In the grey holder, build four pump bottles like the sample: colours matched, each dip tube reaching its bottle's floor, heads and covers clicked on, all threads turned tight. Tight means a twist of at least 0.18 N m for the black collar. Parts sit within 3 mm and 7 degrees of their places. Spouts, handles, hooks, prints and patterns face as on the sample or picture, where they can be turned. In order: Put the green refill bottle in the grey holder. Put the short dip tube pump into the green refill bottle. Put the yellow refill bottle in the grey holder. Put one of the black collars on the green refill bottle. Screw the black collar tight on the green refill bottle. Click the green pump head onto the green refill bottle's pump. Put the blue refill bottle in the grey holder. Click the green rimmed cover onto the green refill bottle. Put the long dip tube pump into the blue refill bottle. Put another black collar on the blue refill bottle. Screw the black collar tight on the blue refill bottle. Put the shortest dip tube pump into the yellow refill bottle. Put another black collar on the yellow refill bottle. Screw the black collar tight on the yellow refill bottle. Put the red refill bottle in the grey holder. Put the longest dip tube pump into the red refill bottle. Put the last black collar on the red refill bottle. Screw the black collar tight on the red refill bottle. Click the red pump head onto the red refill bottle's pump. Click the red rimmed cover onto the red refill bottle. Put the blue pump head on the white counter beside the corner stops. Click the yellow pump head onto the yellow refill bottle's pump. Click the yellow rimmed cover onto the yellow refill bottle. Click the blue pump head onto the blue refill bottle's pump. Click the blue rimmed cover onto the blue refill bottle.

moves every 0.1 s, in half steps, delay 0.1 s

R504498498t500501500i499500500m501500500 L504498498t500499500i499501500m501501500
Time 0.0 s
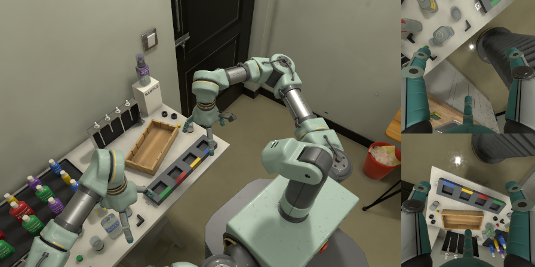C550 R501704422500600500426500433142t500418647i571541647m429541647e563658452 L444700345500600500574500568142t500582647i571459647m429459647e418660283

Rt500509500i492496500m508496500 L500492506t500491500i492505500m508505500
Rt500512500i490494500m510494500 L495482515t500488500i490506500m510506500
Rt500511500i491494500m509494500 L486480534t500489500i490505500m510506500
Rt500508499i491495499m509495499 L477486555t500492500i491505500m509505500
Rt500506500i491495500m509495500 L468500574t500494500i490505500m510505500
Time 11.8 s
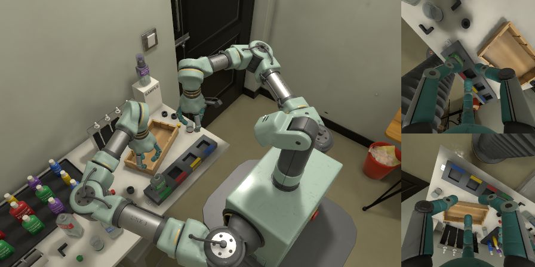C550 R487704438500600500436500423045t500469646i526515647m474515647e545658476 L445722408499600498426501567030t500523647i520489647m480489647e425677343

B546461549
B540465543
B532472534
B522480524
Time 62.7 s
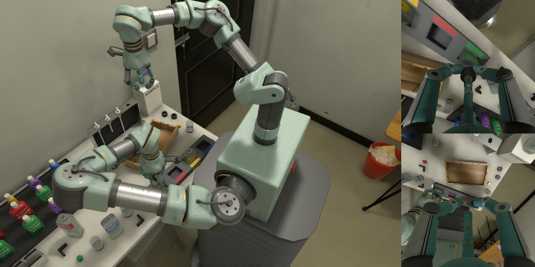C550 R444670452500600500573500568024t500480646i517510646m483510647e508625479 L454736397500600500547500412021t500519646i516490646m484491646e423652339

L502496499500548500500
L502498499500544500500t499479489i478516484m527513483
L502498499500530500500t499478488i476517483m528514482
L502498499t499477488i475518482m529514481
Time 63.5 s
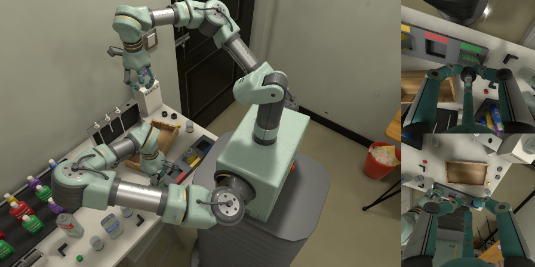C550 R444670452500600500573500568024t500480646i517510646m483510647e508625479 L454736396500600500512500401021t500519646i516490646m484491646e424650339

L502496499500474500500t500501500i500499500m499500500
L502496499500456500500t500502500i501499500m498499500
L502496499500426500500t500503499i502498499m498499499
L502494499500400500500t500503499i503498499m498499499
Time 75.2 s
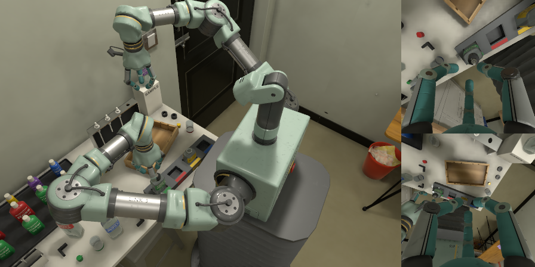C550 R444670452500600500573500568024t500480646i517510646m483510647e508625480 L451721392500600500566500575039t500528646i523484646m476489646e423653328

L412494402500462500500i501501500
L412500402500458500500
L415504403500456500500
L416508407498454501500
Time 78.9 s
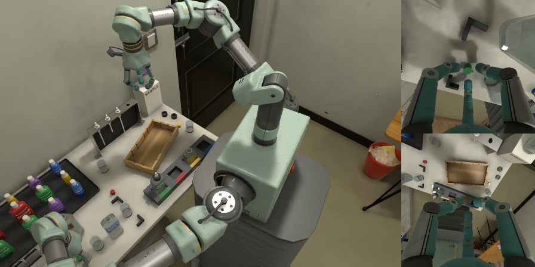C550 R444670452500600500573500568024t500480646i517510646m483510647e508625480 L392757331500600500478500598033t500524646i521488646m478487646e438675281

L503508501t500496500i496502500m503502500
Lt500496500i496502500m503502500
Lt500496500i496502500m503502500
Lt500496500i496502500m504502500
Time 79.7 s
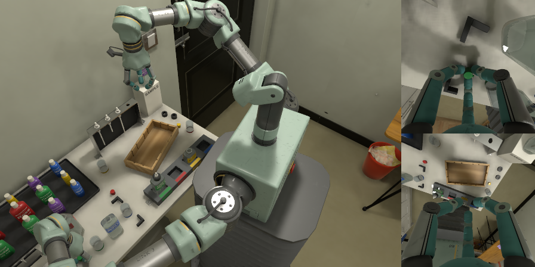C550 R444670452500600500573500568024t500480646i517510646m483510647e508625480 L392759331500600500478500598016t500515647i513492647m485492646e437677282

Lt500498499i496502498m502501499
Lt500493497i490506495m508504496
Lt500490495i487508493m510506494
Lm510506494
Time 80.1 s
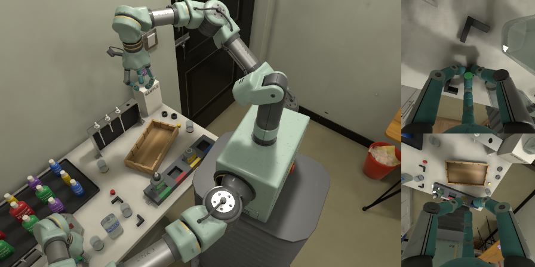C550 R444670452500600500573500568024t500480646i517510646m483510647e508625480 L392759331500600500478500598014t500515646i512493647m486492646e437677282

Lt500491496
hold
hold
L503472501
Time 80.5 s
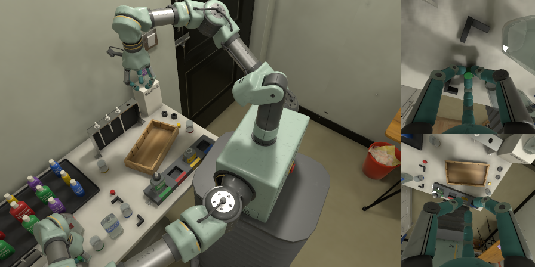C550 R444670452500600500573500568024t500480646i517510646m483510647e508625480 L392759331500600500478500598013t500514646i512493646m487493646e437677282

L503446501
L503412501
L504396500
L509398505500504500500e504462498
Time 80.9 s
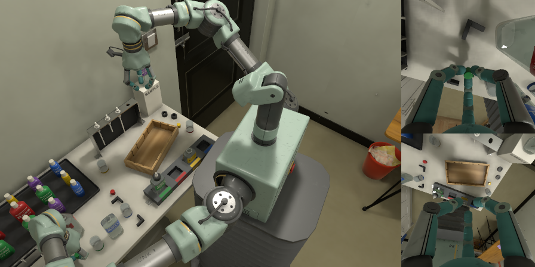C550 R444670452500600500573500568024t500480646i517510646m483510647e508625480 L392752331500600500478500598013t500514646i512493646m487493646e438674280

L516412513498510501500e503464501
L537426537498522501500t500490495i487508493m512507494e499464507
L560432562498534501500t500491496i489507494m510506495
L585434586500552500500
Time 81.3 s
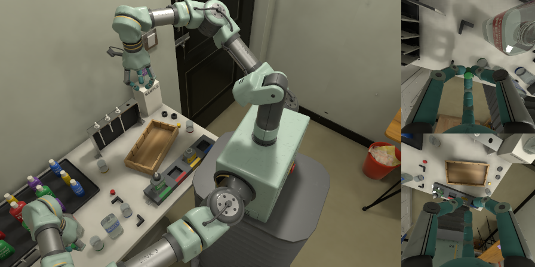C550 R444670452500600500573500568024t500480646i517510646m483510647e508625480 L395735335499600500486500599013t500514646i512493646m487493646e439668279

L598440600500564500500
L606446605499576498500
L608452609499582498500t500490495i488508493m512507494
L608456609499586498500t500489494i486509491m513508492
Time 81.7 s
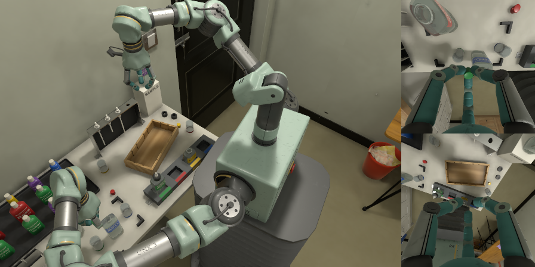C550 R444670452500600500573500568024t500480646i517510646m483510647e508625480 L410726350499600500519500598013t500514646i512493646m486493646e437662284

L609460611500588500500t500488493i484510490m515508491
L611466610499588498500t500488494
L611470612501586497500
L611478612501580497500e469458630
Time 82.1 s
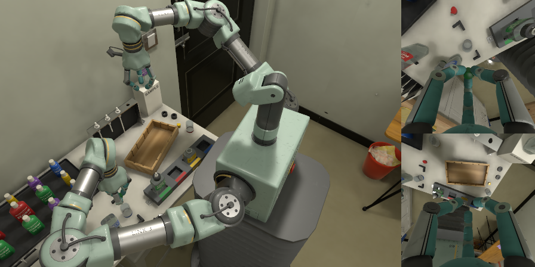C550 R444670452500600500573500568024t500480646i517510646m483510647e508625480 L431718371499600499571501570012t500514646i512494646m487493646e430654299

L609484611501574497500e475464638
L600496599500560500500
L585506586500546500500
L559518560502530499500
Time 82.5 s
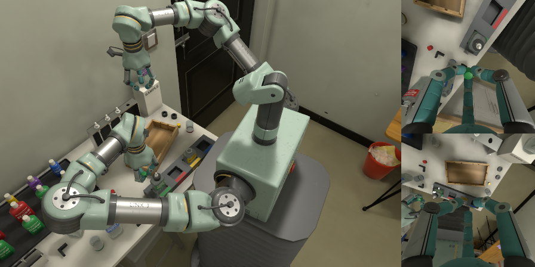C550 R444670452500600500573500568024t500480646i517510646m483510647e508625480 L449716390499600499594501534012t500514646i512494646m487493646e425648323

L536524535501520497500t500490495i487507492m512508493
L516520513t500492496i489506494m509506495
hold
L504500498
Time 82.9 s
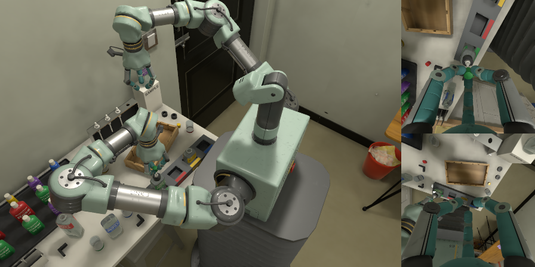C550 R444670452500600500573500568024t500480646i517510646m483510647e508625480 L455720396500600499597500523013t500514646i512493646m487493646e424649335

hold
hold
hold
hold
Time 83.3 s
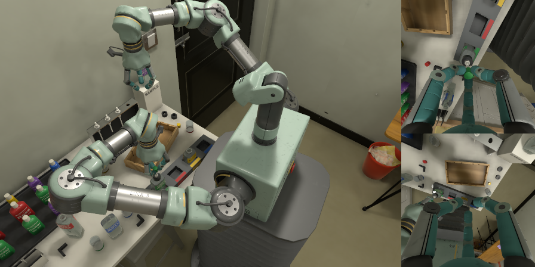C550 R444670452500600500573500568024t500480646i517510646m483510647e508625480 L455720396500600500597500522013t500514646i512493646m486493646e424649335

hold
hold
hold
L502498499
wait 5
L502510499498500496500
L501518502499498492500
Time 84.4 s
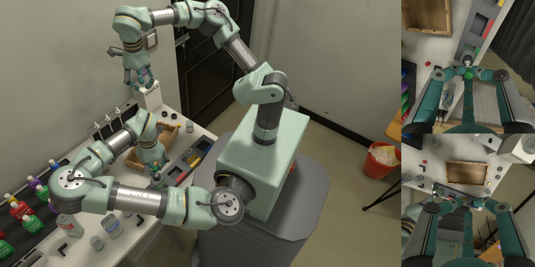C550 R444670452500600500573500568024t500480646i517510646m483510647e508625480 L455720396500600500597500523013t500514646i512493646m486493646e424649335

L501524502498498490500
L501520502
L502514499
L502510499
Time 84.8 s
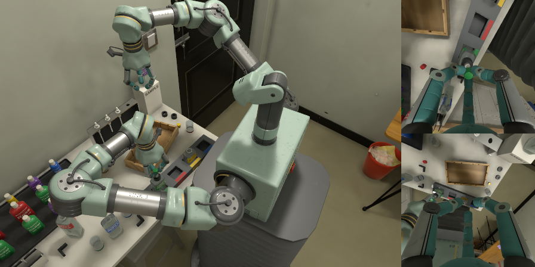C550 R444670452500600500573500568024t500480646i517510646m483510647e508625480 L455724397505600499597495523013t500514646i512493646m486493646e423653335

L504508498
L504508498
L502508499t500490496i488507494m512507494
Lt500489495i487508493m514508492
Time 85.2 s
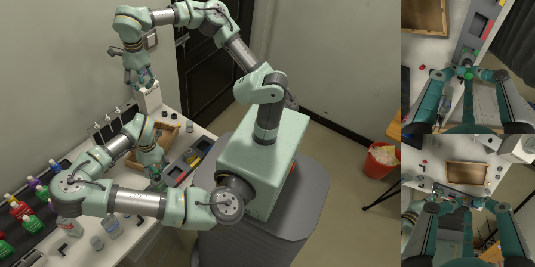C550 R444670452500600500573500568024t500480646i517510646m483510647e508625480 L455726397505600499597495523013t500514646i512493646m486493646e422654335

Lt500488494i485509492m515509491
hold
hold
L504508498t500481489i477513484m523513484
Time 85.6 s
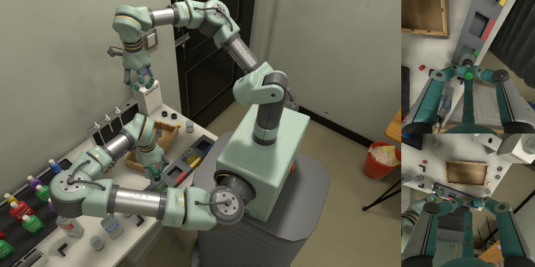C550 R444670452500600500573500568024t500480646i517510646m483510647e508625480 L455726397505600499597495523012t500514646i511494646m487493645e422654335

L504516498t500473482i468518473m532518474
L504524498m532518473
L502526499t500474483
L501522497
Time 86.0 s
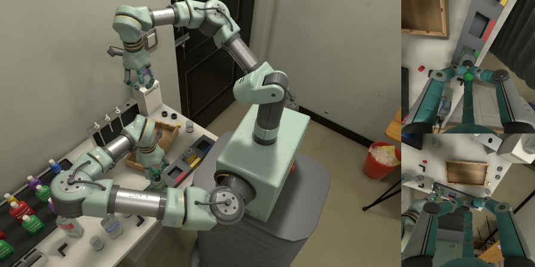C550 R444670452500600500573500568024t500480646i517510646m483510647e508625480 L455728397505600499597495523010t500512645i511495645m488493644e422655335

L501516497t500475484i468517474m531519475
Li467517473m531518476
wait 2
L502514499
L502516499
hold
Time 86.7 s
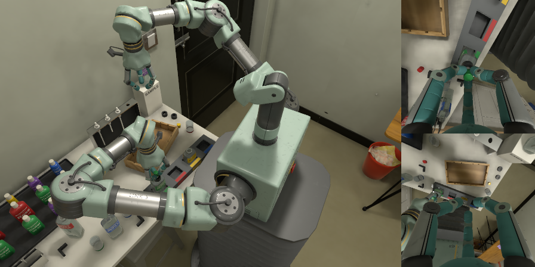C550 R444670452500600500573500568024t500480646i517510646m483510647e508625480 L455729397505600499597496523010t500512645i511495645m488493644e422656336

hold
L503506497t500481489i474514481m525514483
L503496497t500493497i490505495m509505496
L503484497t500501500i501500500m500500501
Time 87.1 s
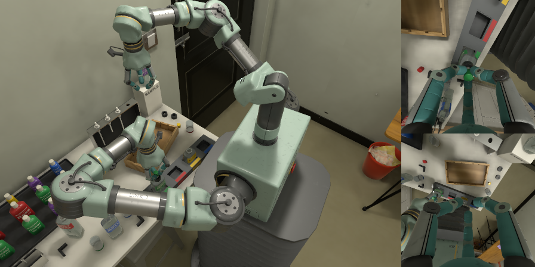C550 R444670452500600500573500568024t500480646i517510646m483510647e508625479 L455729397505600499597496523010t500513645i511495645m488493644e422656336

L503474497t500502500i501499500m499499500
L504464498t500502499i502499499m498499499
L504458498t500503499i502499499m497498499
L503468501
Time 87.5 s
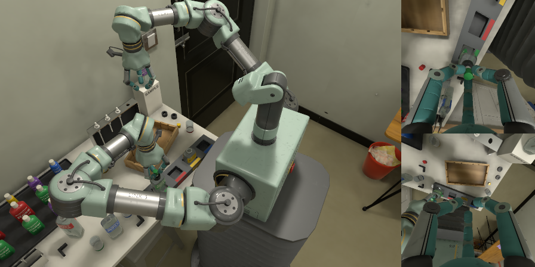C550 R444670452500600500573500568024t500480646i517510646m483510647e508625480 L455726396505600499597495523016t500516645i514494646m485491645e422654335

hold
L503494501t500502501i504497501m499500501
Lt500503501i504497501m499499501
Lt500503501i504497501m498499501
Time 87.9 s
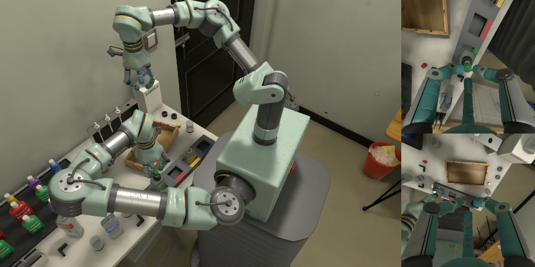C550 R444670452500600500573500568024t500480646i517510646m483510647e508625480 L455722397505600499597495523022t500519645i516492646m483490645e423652335

Lt500503501i502498501m498499501
hold
hold
hold
L498480494t500505500i504497500m496498500
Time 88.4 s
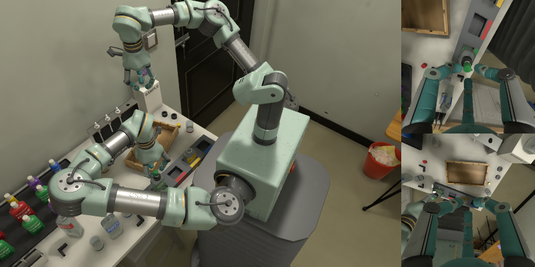C550 R444670452500600500573500568024t500480646i517510646m483510647e508625480 L455722396505600499597495523028t500522646i519489647m481489646e423652335

L489464485t500508500i507496500m493496500
L469458463501496502500i506496500
L451466438499494503500
L434480419500492504500
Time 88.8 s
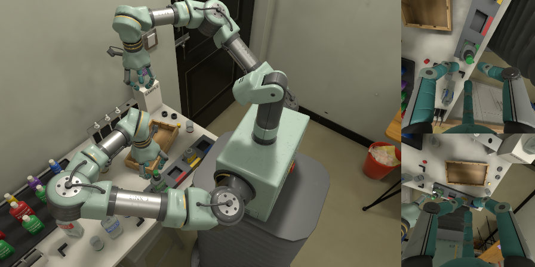C550 R444670452500600500573500568024t500480646i517510646m483510647e508625480 L451717393505600499597496524042t500529646i525486647m475486646e424649330

L426492410500490504500
L423502408502490504500
L423508408502488504500
L424514410500488504500
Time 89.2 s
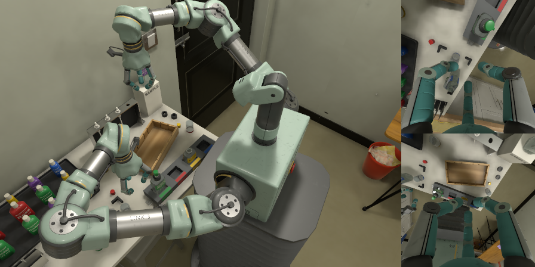C550 R444670451500600500573500568024t500480646i517510646m483510647e508625480 L438716377503600500595497530044t500530646i526485647m474485646e427650311

L425520412500488504500
L429524417500490504500
L436528425500492504500
L451528440
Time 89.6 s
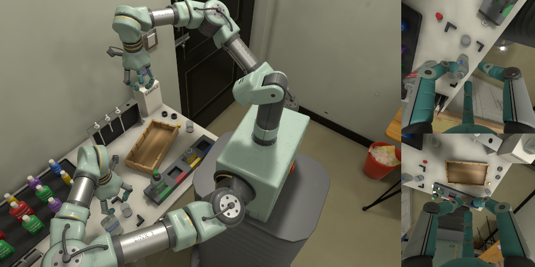C550 R444670452500600500573500568024t500480646i517510646m483510647e508625480 L424720362501600501593499536044t500530646i526485647m474485646e433655294

L465528458
L483518479
hold
hold
